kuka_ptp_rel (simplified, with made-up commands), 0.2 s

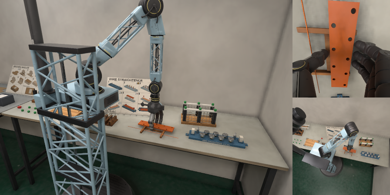R joints 47 40 0 139 31 1 -81, 333 -300 30, 0 0 -100, 100 3 0, 64, tips 0 -45 176, 30 42 178, 0 42 178, -30 42 178. Torso joints 576. Base. Camera -694 -687 653, 85 38 -36, 41 -91 2

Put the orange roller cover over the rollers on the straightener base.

PTP_REL {A1 0.10, A2 0.18, A3 0.20, A4 0.02, A5 -0.01, A6 -0.24, A7 0.05}
GRIP(55.1)
SET_thumb({thumb_x 0.0, thumb_y 2.5, thumb_z 0.0})
SET_index({index_x 0.0, index_y -2.8, index_z 0.0})
SET_middle({middle_x 0.0, middle_y -2.6, middle_z 0.0})
SET_ring({ring_x 0.0, ring_y -2.6, ring_z 0.0})
